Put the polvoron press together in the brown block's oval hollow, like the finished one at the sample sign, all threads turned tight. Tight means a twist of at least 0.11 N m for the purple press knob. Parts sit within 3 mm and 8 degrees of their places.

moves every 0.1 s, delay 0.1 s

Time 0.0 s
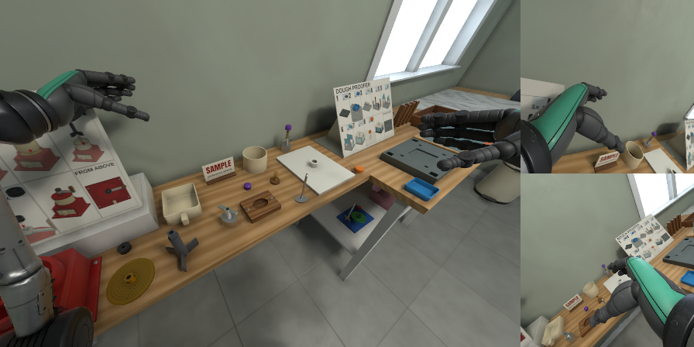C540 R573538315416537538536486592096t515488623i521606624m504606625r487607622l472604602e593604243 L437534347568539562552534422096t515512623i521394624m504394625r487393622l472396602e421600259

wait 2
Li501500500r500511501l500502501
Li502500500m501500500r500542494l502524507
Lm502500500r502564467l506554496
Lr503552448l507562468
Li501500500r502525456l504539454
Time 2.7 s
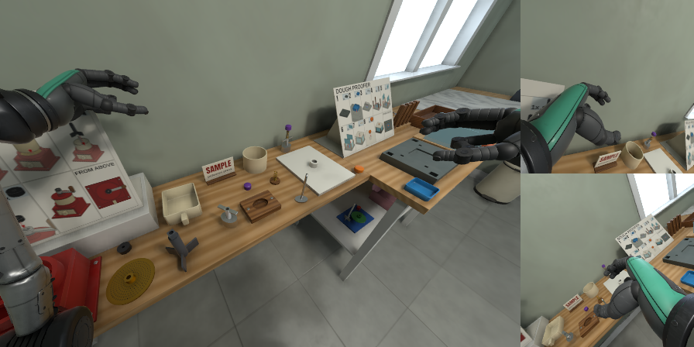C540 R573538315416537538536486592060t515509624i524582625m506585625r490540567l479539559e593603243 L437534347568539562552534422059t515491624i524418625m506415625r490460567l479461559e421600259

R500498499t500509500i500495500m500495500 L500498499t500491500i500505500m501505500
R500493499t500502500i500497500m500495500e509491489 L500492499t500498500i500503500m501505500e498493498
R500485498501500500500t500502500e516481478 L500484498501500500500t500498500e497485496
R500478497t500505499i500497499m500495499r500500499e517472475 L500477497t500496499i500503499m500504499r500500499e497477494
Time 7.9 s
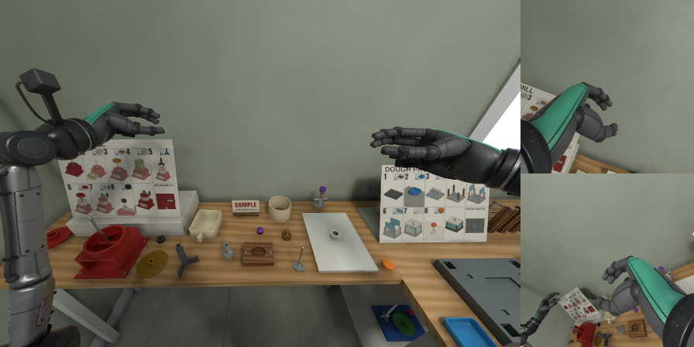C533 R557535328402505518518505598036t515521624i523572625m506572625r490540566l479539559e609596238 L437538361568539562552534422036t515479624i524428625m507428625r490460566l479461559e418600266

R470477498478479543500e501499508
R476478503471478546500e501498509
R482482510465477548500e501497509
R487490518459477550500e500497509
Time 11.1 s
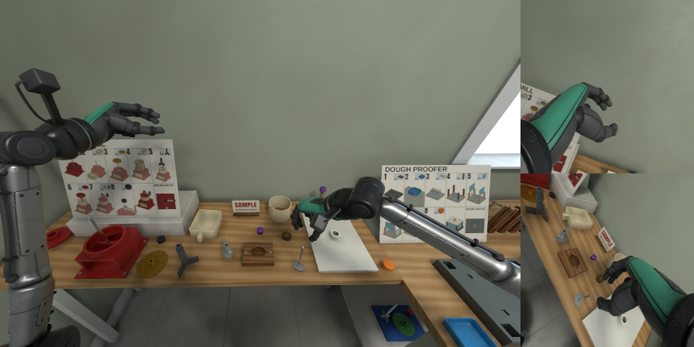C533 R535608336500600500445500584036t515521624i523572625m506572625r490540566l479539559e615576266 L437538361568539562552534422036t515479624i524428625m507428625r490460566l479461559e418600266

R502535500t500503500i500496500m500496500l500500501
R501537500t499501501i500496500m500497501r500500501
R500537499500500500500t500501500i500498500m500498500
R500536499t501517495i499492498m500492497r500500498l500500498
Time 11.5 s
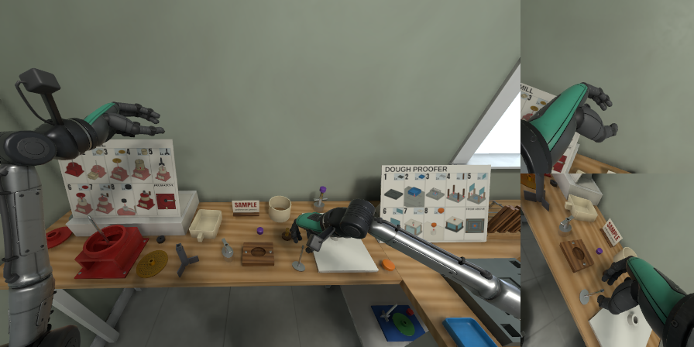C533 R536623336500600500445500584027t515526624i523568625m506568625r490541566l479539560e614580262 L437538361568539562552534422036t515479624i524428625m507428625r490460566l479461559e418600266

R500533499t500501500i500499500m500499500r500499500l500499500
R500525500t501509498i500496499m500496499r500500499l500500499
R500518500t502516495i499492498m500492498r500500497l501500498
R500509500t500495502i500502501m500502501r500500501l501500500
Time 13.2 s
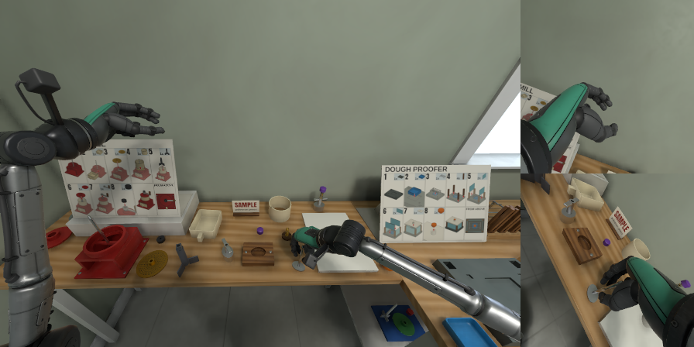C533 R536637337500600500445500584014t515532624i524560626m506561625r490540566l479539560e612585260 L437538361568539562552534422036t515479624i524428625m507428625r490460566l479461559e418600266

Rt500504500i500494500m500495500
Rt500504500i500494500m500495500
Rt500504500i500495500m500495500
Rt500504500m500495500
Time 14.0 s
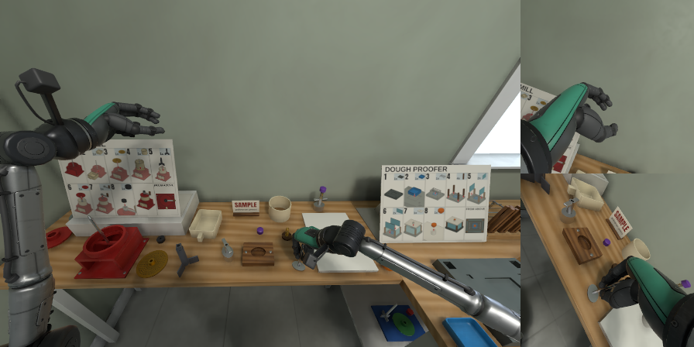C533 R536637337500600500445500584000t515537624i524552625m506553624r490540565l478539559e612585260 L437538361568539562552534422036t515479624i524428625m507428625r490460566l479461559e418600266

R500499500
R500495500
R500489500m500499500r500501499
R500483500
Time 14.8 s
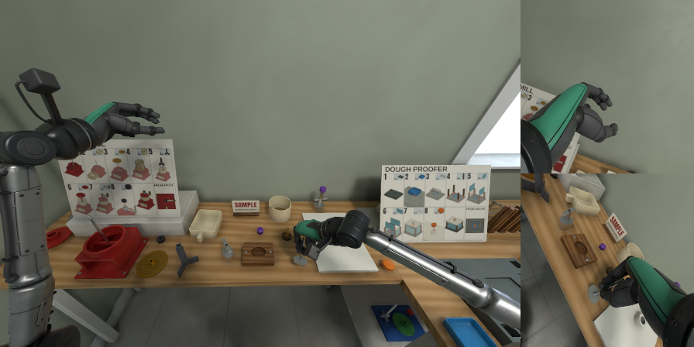C533 R536628337500600500445500584000t515539624i524550626m506553625r490541563l478539558e614582261 L437538361568539562552534422036t515479624i524428625m507428625r490460566l479461559e418600266

R500497500
hold
hold
R491494502500497500500 L501503499499501504500
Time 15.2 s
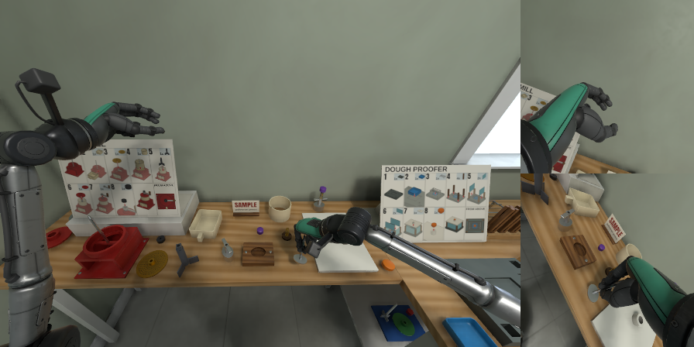C533 R536627337500600500445500584000t515539624i524550626m506553625r490541563l478539558e614582261 L437538361568539562552534422036t515479624i524428625m507428625r490460566l479461559e418600266

R481489505500494500500 L502508498499501509500
R470486509499491500500 L502512497498502514500
R462487511499488500500 L503514497498502517500
R457491512500487500500 L504515497497502519500
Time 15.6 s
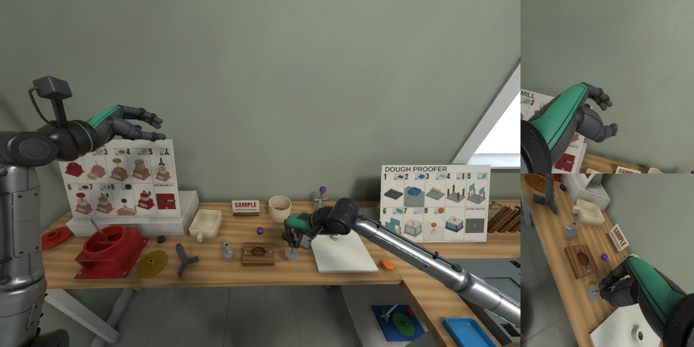C533 R527623340500600499437501578000t515539624i524549625m506553625r490541563l478539558e609584266 L438542360563550560545539420036t515479624i524428625m507428625r490460566l479461559e415599265

R456497512500487500500e468504530 L505516496497503519500
R458503511500488500500 L505516496497503518500
R463506510500489500500 L505516496497503518500
R471507508500491500500 L505516496497502519500
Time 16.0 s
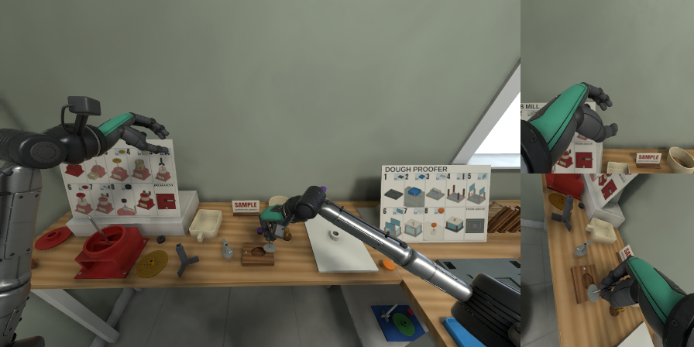C533 R509622344501600498424502565000t515539624i524549625m506553625r490541563l478539558e596586279 L439550359549568555530546417036t515479624i524428625m507428625r490460566l479461559e409597262

R479506506500493501500 L505516496498503519500
R489504503 L506517496498503518500
R496501500 L506519496497504518500
L507522495497506518500
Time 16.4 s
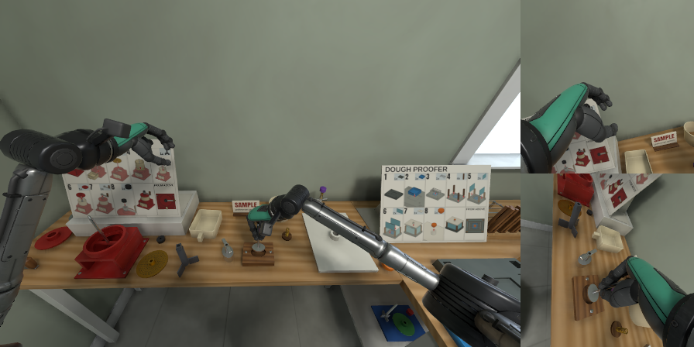C533 R501625347501600498419502558000t515539624i524549625m506553625r490541563l478539558e588587283 L441558357531580551513549414036t515479624i524428625m507428625r490460566l479461559e404594260

L507524494497507517500
L507527494498508516500
L506529494498510516500
L507532493498511515500
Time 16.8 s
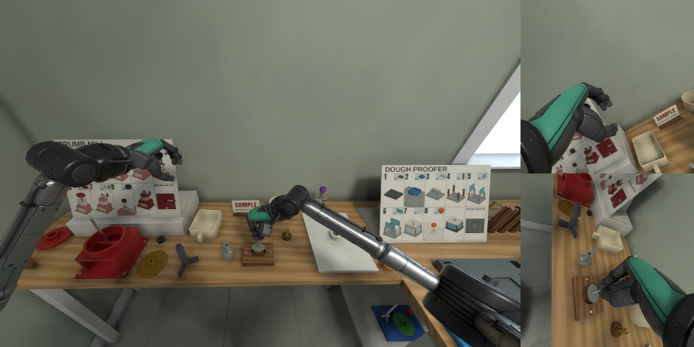C533 R501625347500600498419501558000t515539624i524549625m506553625r490541563l478539558e588587283 L443569354514588545492547412036t515479624i524428625m507428625r490460566l479461559e400592257

L507533493497512514500
L508535492498513513500
L507537492498514512500
L508539491499515511500
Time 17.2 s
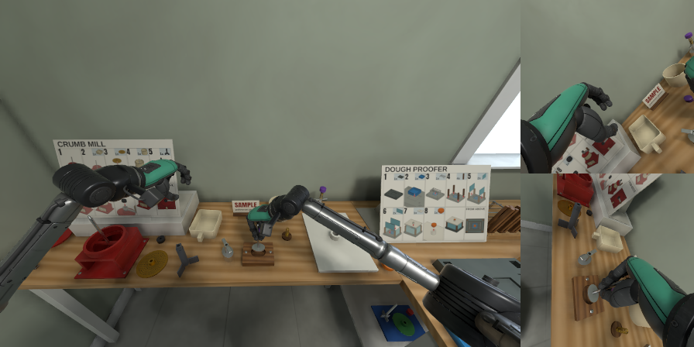C533 R501625347500600498419501559000t515539624i524549625m506553625r490541563l478539558e588587283 L446584351504591541467540414036t515479624i524428625m507428625r490460566l479461559e396591250

L507540491499516510500
L507541491499517508500
L507539491500516507500
L506533492500513505500
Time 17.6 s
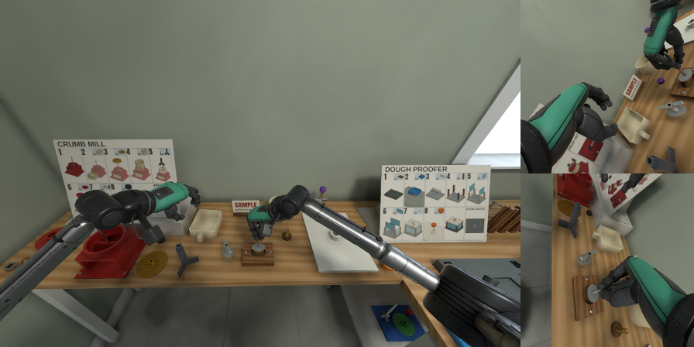C533 R501625347500600498419501559000t515539624i524549625m506553625r490541563l478539558e588587283 L448601347500592539442532425036t515479624i524428625m507428625r490460566l479461559e392590244

L504524495500510503500
L502513497499506502500
hold
L500499500500500500500
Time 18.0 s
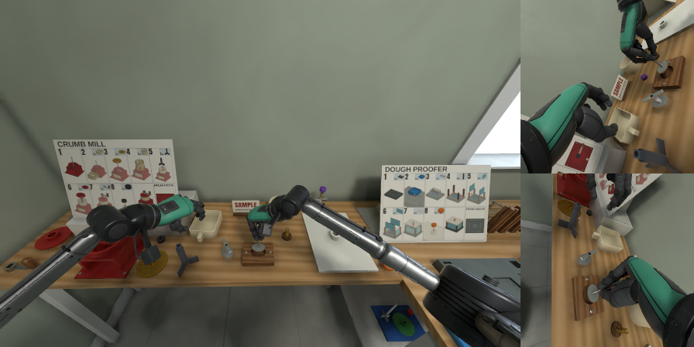C533 R501625347500600498419501559000t515539624i524549625m506553625r490541563l478539558e588587283 L450610345501592539432529433036t515479624i524428625m507428625r490460566l479461559e391589241

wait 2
R500500499502497500500
R500501498504495500500
R500504498504495501500
R500507499503497501500
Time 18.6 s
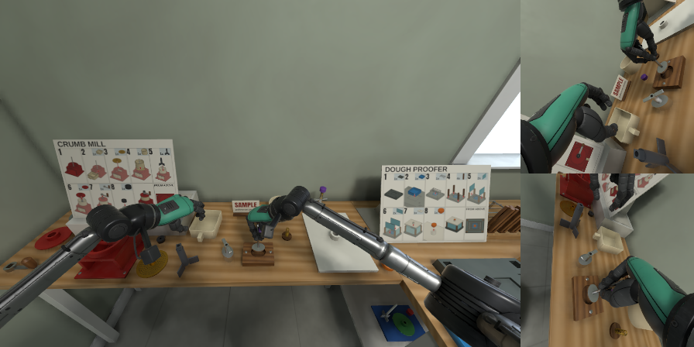C533 R501625346500600501417500556000t515539624i524549625m506553625r490541563l478539558e588587283 L450610345501592539432529433036t515479624i524428625m507428625r490460566l479461559e391588241

R500511499502498500500
R500514499501499500500
R500514499
R500511500
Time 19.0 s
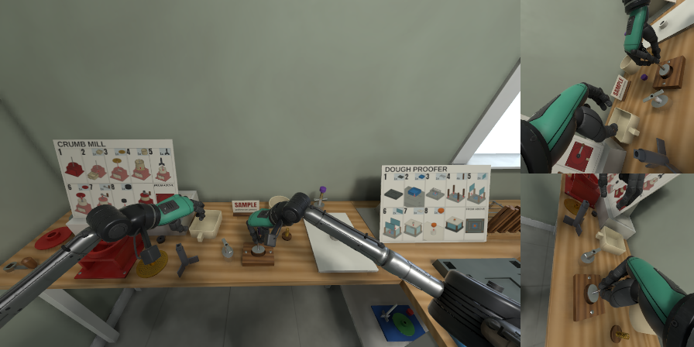C533 R501629346500600504415498553000t515539624i524549625m506553625r490541563l478539558e589589281 L450610345501592539432529432036t515479624i524428625m507428625r490460566l479461559e391588241

R500506500
hold
hold
hold
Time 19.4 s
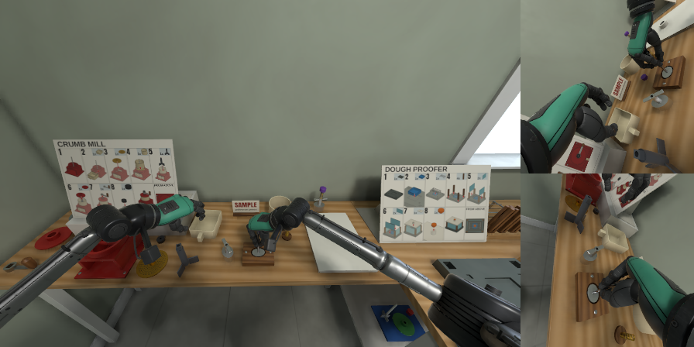C533 R501633346500600504415497553000t515539624i524549625m506553625r490541563l478539558e589590280 L450610345501592539432529432036t515479624i524428625m507428625r490460566l479461559e391588241

R500499500
hold
R499498500
hold
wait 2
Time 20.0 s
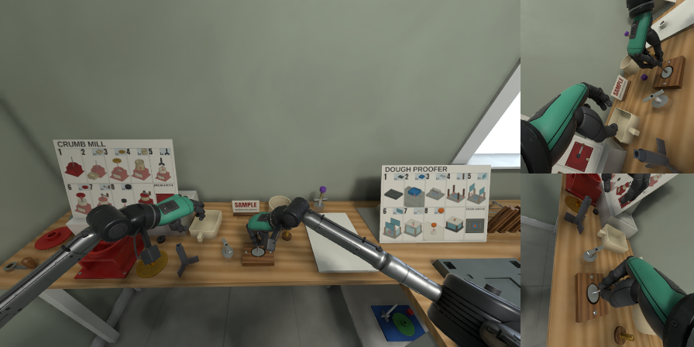C533 R501632346500600504415497553000t515539624i524549625m506553625r490541563l478539558e588590280 L450610345501592539432529432036t515479624i524428625m507428625r490460566l479461559e391588241

R500503500500501500500
R500506501
R499507500
R500506500
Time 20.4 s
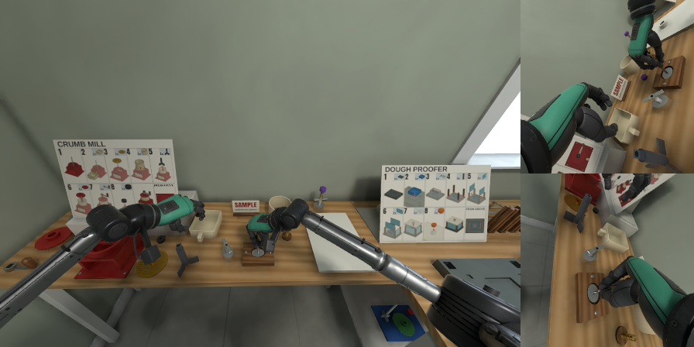C533 R501634346500600504416497553000t515539624i524549625m506553625r490541563l478539558e588590280 L450610345501592539432529432036t515479624i524428625m507428625r490460566l479461559e391588241

R500504500
hold
hold
hold
R500497500
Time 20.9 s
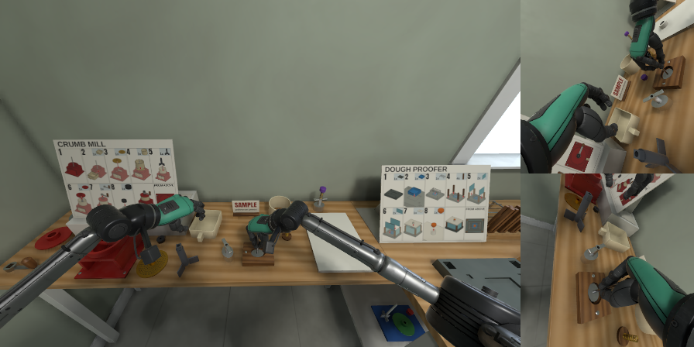C533 R501635346500600504416497554000t515539624i524549625m506553625r490541563l478539558e588591280 L450610345501592539432529432036t515479624i524428625m507428625r490460566l479461559e391588241

R500494500
R500494500
hold
hold
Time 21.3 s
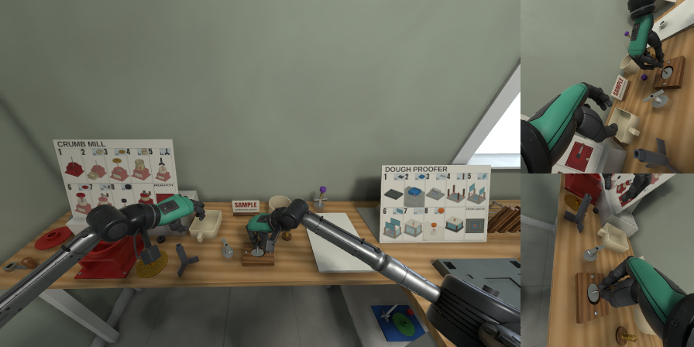C533 R501633346500600504416497553000t515539624i524549625m506553625r490541563l478539558e588590280 L450610345501592539432529432036t515479624i524428625m507428625r490460566l479461559e391588241

hold
R501501500501499499500
R501503500501498498500
R501505500
R500506500
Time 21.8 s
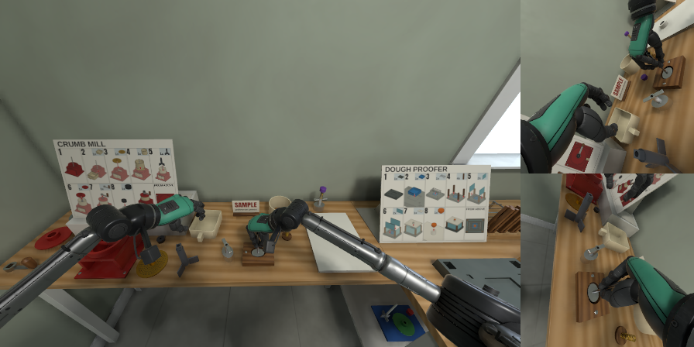C533 R501634346501600505415498552000t515539624i524549625m506553625r490541563l478539558e588590280 L450610345501592539432529432036t515479624i524428625m507428625r490460566l479461559e391588241

R500504499
hold
hold
hold
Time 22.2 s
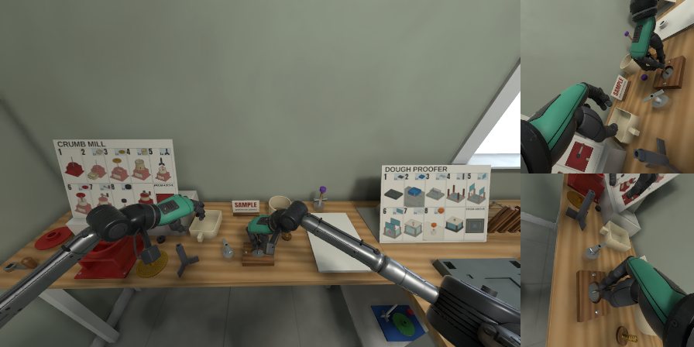C533 R501636346501600505415498552000t515539624i524549625m506553625r490541563l478539558e588591280 L450610345501592539432529432036t515479624i524428625m507428625r490460566l479461559e391588241

hold
hold
R501501500
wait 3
R500501499t500501500i500501500m501500500
R500502499t500495500i501510502m500506500r500500501l501500501
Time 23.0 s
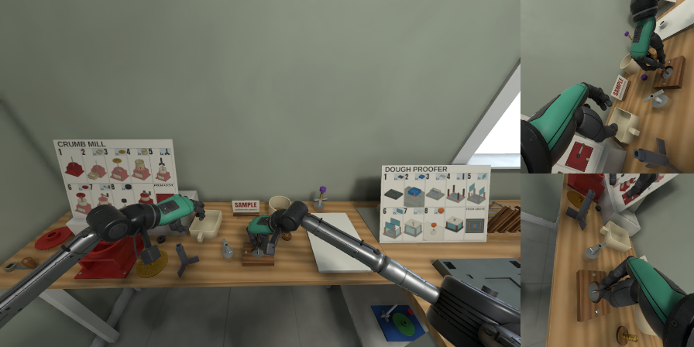C533 R501636346501600505415498552000t515539624i524549625m506553625r490541563l478539558e588591280 L450610345501592539432529432036t515479624i524428625m507428625r490460566l479461559e391588241

R500503500t500489500i501515501m500512500r500500502l501500502
R500503500t500488500i501516500m500514500
Ri500514499m500510500r500500502l500500501
R500501500i499507499r500499501
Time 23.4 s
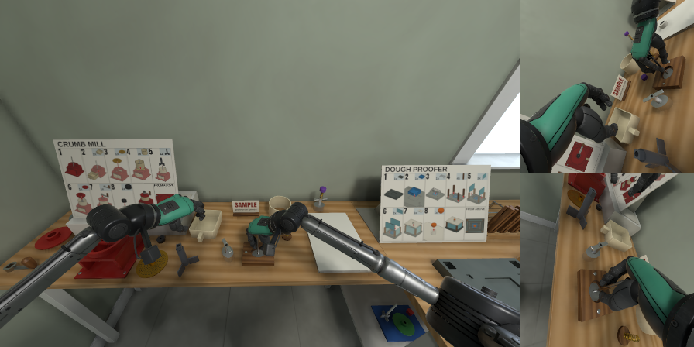C533 R501637346501600505415499552016t515530624i524560627m506563625r490541565l479539559e588591280 L450610345501592539432529432036t515479624i524428625m507428625r490460566l479461559e391588241

R500501500
R500502500
hold
hold
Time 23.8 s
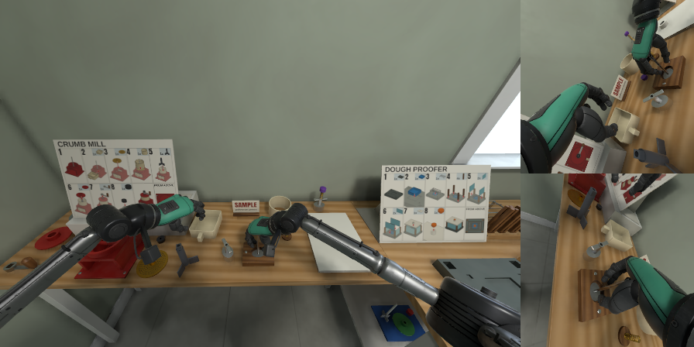C533 R501638346501600505415499552026t515526624i523567626m506568625r490540566l479539560e588591280 L450610345501592539432529432036t515479624i524428625m507428625r490460566l479461559e391588241

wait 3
R500499500
hold
R500499500
hold
hold
R500491500 L508500500498504501500
R500481500 L517500500496508503500
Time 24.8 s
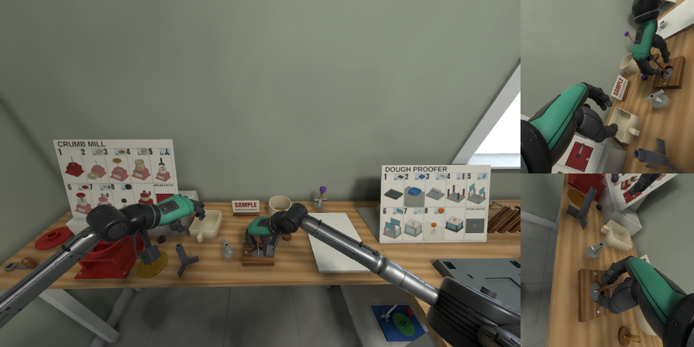C533 R501638346501600505415498552026t515526624i523567626m506568625r490540566l479539560e588591280 L450610345501592539432529432036t515479624i524428625m507428625r490460566l479461559e391588241

R500468500 L526499502493511504500
R501459501 L530500502491513504500
R503452501501500501500 L530504502490514504500
R509453500503501501500 L526509502489515503500
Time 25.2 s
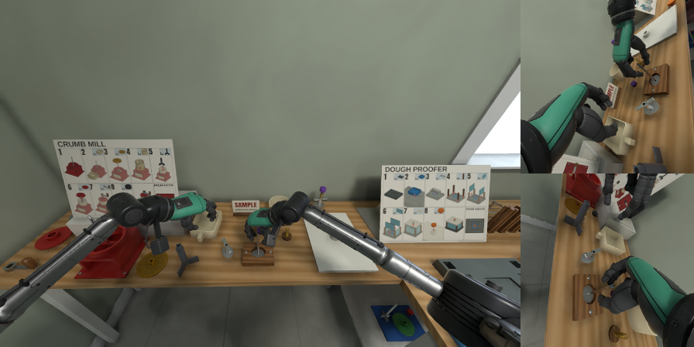C533 R501625346501600505415498552026t515526624i523567626m506568625r490540566l479539560e589588282 L460610346501595530421519441036t515479624i524428625m507428625r490460566l479461559e394589251

R526465499507503503500 L520517502489515503500
R543480499511505506500 L516524502489515502500
R553492498514506505500e550490461 L514527501489515502500
R555497498514507503500 L513526501490514502500t500501500m500499500
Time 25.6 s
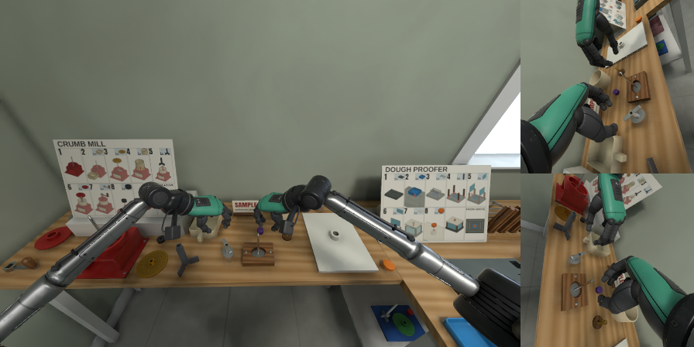C533 R511610346497599515417489555026t515526624i523567626m506568625r490540566l479539560e600584277 L469617346501599513410507458036t515479624i524428625m507428625r490460566l479461559e402590263

R555500498513507502500 L510521501492511501500
R553502499512506502500 L507515501494508501500
R548502499508506501500 L503508501
R543501500504505500500
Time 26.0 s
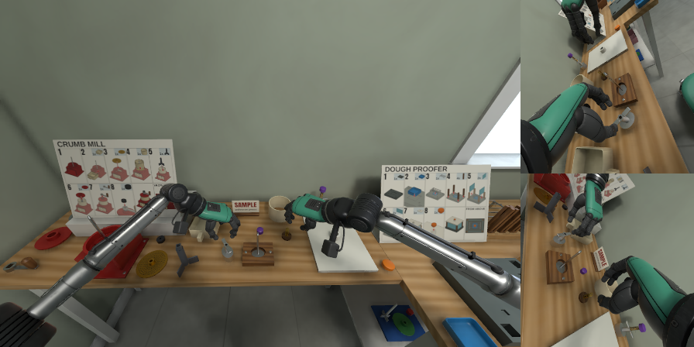C533 R534609347495594535424474559026t515526624i523567626m506568625r490540566l479539560e618576260 L473627346501600501404501473037t515479624i524428625m507427625r490460566l479461559e409591270

R533500500502504500500 L500500500500500500500
R524500500500503500500 L500499500
R512500500500502500500
R505500501500501500500
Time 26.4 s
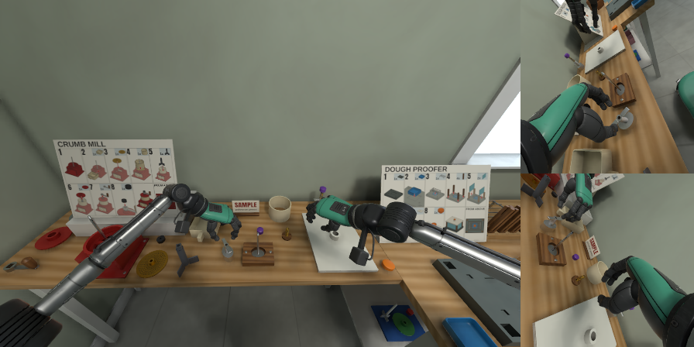C533 R549610347497592539428471562026t515526624i523567626m506568625r490540566l479539560e625567251 L473627346500600500403500474037t515479624i524428625m507427625r490460566l479461559e409591271

hold
R500500500
hold
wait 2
L499509498
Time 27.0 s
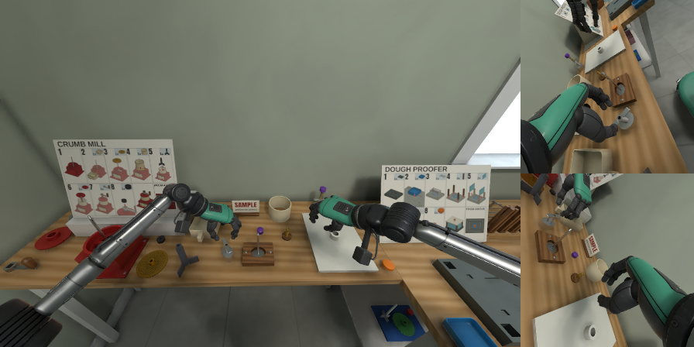C533 R550610347497592539428471563026t515526624i523567626m506568625r490540566l479539560e625567251 L473627346500600500403500474037t515479624i524428625m507427625r490460566l479461559e409591271

L499519497
L499525497
L500526498501499500500
L500522499
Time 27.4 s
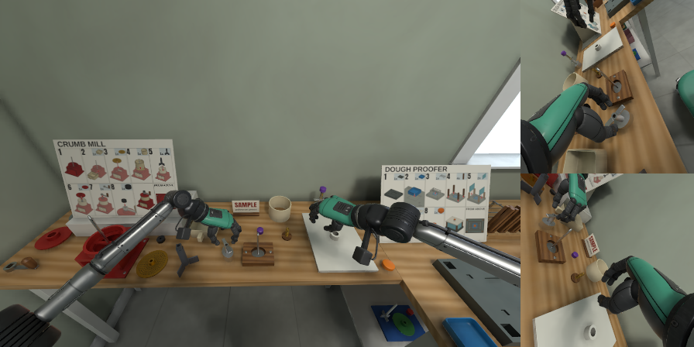C533 R550610347497592539428471563026t515526624i523567626m506568625r490540566l479539560e625567251 L473634345500600500403500474037t515479624i524428625m507427625r490460566l479461559e410593269

L500516499500500500500
L499508500
hold
hold
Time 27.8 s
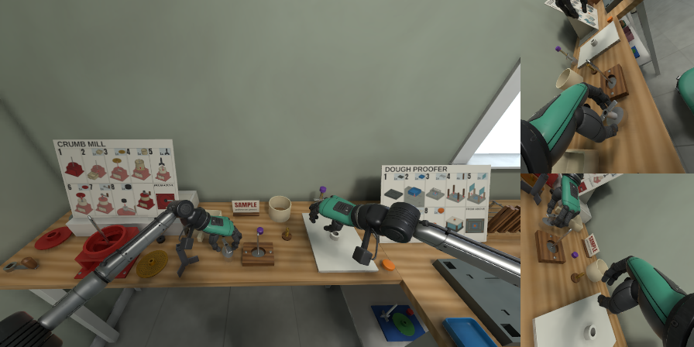C533 R550610347497592539428471563026t515526624i523567626m506568625r490540566l479539560e625567251 L473641345500600500403500474037t515479624i524428625m507427625r490460566l479461559e411594268

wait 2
Lt500498500i500502500m500503500
Lt500495500i500504500m500505500
hold
Lt500496500i500504500m500505500
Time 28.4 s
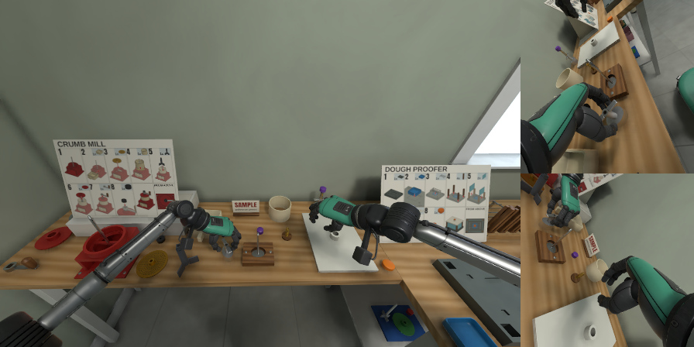C533 R550610347497592539428471563026t515526624i523567626m506568625r490540566l479539560e625567251 L473641345500600500403500474031t515476624i524430625m507430625r490460566l479461559e411594268

Lt500496500i500504500m500505500
Li500504500m500505500
Lt500496500i500504500m500505500
Lt500496500i500504500m500505500
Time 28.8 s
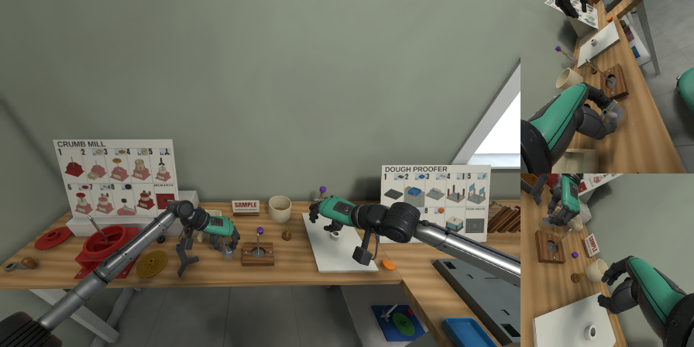C533 R550610347497592539428471563026t515526624i523567626m506568625r490540566l479539560e625567251 L473641345500600500403500474022t515472624i524435625m507436625r490460566l479461559e411594268

Lt500496500i500504500m500505500
Lt500496500i500504500m500505500
Lt500496500i500504500m500505500
Lt500496500i500504500m500505500
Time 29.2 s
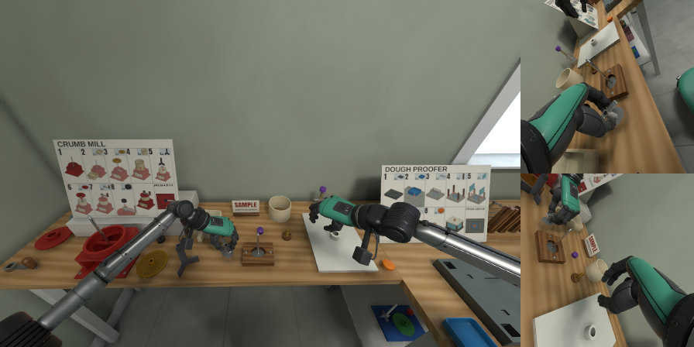C533 R550610347497592539428471563026t515526624i523567626m506568625r490540566l479539560e625567251 L473641345500600500403500474012t515468624i524440625m507442625r490460566l479461559e411594268

Lt500501500i500505500m500503500
Lt500499500i500501500m500501499
Lt500494498i500501499m499503498
L500500500t501489497i499502499m499504498r500500497l500500498
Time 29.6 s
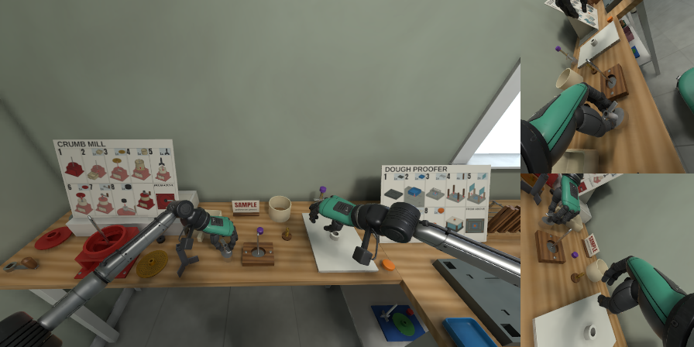C533 R550610347497592539428471563026t515526624i523567626m506568625r490540566l479539560e625567251 L473641345500600500403500474009t515468625i524443626m507444625r490460566l479461559e411594268

Lt501488497i499503499
Lt500490497i499504498m500505498r500500497l501500497
L500499500i499505498r500500497
L500495500t500494498i499504498l501499498
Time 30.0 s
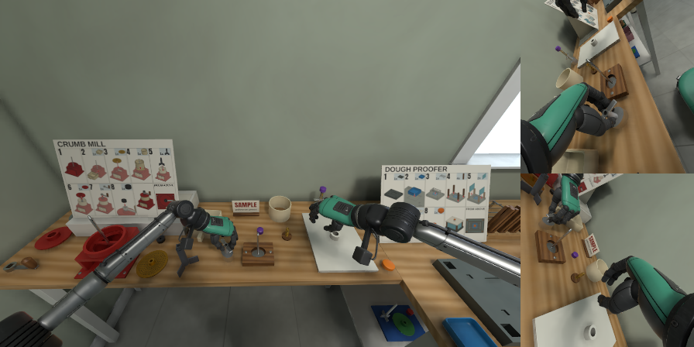C533 R550610347497592539428471563026t515526624i523567626m506568625r490540566l479539560e625567251 L473641345500600500403500474007t516465624i524442625m506445625r490460563l479461557e411594268

L500489500i499504499m500504498r500500497l500500498
L500483500t500493498r500500497l500500498
L500480500l500500498
L500481500
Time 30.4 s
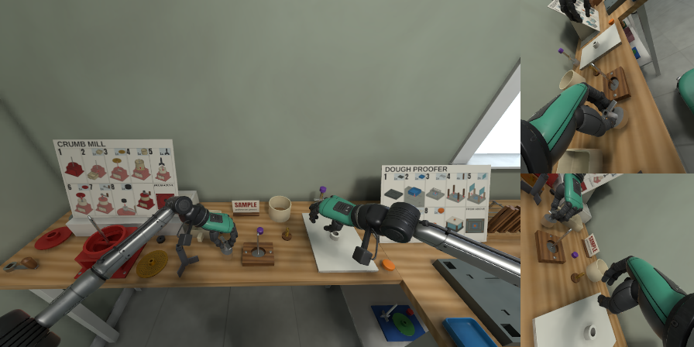C533 R550610347497592539428471563026t515526624i523567626m506568625r490540566l479539560e625567251 L473636345500600500404500474007t515466624i523442625m507445625r490460560l479460554e410594268

L501485500r500499498l500499498
L500492500
hold
L500499500r500499499l500499499
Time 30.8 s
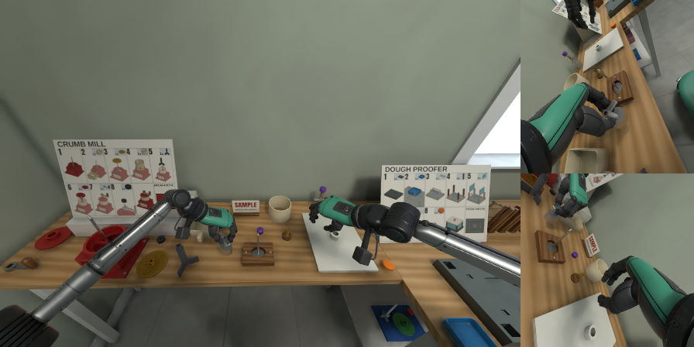C533 R550610347497592539428471563026t515526624i523567626m506568625r490540566l479539560e625567251 L473631345500600500404500474007t515466624i523442625m507445625r490459558l478459552e409592269

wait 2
L503493499501496500500r499498499
L505485499502491499500
L507477499503487499500
L508473499503484499500
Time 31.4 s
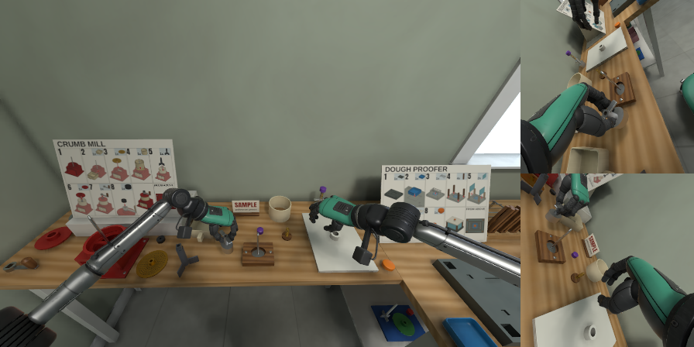C533 R550610347497592539428471563026t515526624i523567626m506568625r490540566l479539560e625567250 L474628345500600502405501468007t515466624i523442625m507445625r490457556l478458551e408592268

L510470498503482499500
L510470498504482499500t500491497
L510469499504482499500t500489497i499505498m499505498
L511470499504482499500
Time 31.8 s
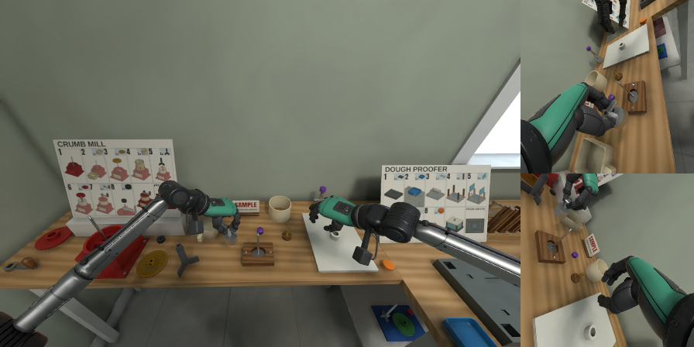C533 R550610347497592539428471563026t515526624i523567626m506568625r490540566l479539560e625567251 L478616345501600507416504446007t515466624i523442625m507445625r490457556l478458551e407592267

L514474499503482499500
L518481499503482498500
L524489499504482498500
L529497498504483498500
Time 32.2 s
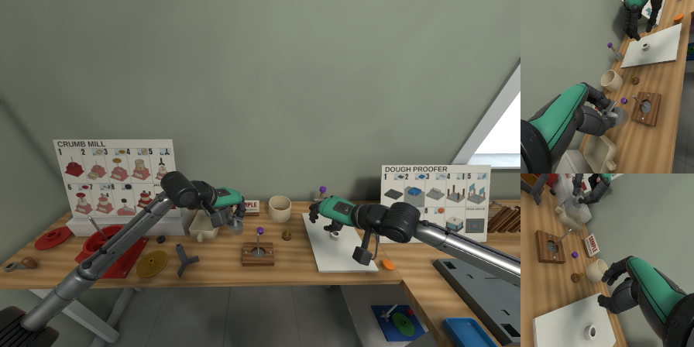C533 R550610347497592539428471563026t515526624i523567626m506568625r490540566l479539560e625567251 L483605345500599512434509426006t515465624i523442625m506445625r490457556l478458551e410593269

L531503498504483498500
L529506499504483497500
L523506499503486497500
L516506499502490498500
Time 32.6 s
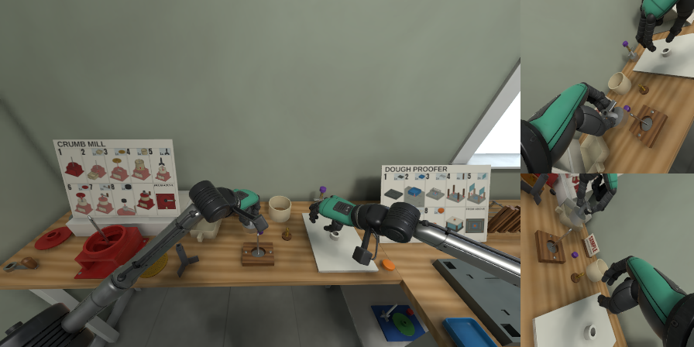C533 R550610347497592539428471563026t515526624i523567626m506568625r490540566l479539560e625567251 L496605345500598518455516412006t515465624i523442625m506445625r490457556l478458551e421598272

L509503499t499492497i499504499
Lt499493498m500504499
hold
Li500504499
